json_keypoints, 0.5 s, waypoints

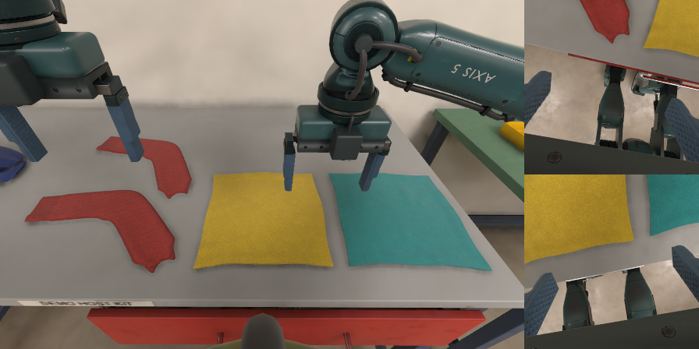R 404 -101 365, 0 0 -100, 0 -100 0, 110. L 358 213 460, 0 0 -100, 0 -100 0, 110. Base. Head 0 41. Camera 114 0 635, 75 0 -66, 0 -100 0
{"right": {"points": [404.3, -101.3, 485.1, 404.3, -36.4, 365.1, 404.3, -166.4, 365.1]}, "left": {"points": [358.4, 212.8, 580.2, 358.3, 147.8, 460.2, 358.3, 277.8, 460.2]}, "base": [0.0, 0.0, 0.000], "head": [0.002, 0.720]}

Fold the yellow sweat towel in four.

{"right": {"points": [438.9, -102.5, 470.7, 438.9, -56.6, 350.7, 438.9, -148.4, 350.7]}, "left": {"points": [404.1, 188.2, 552.1, 404.1, 142.7, 432.1, 404.2, 233.5, 432.1]}, "base": [0.0, 0.2, 0.000]}
